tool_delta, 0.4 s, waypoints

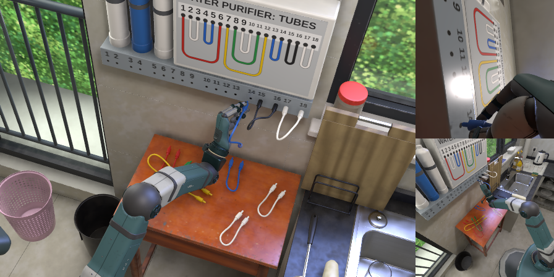R 167 1226 1121, 76 -21 61, -34 -94 11, 2, tips 15 35 125, 16 59 126, 7 45 62. Base. Camera 1649, 3 78 63, 100 -4 0

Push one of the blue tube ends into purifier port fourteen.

R501501503499500502498t502514496i502487496 B500500500
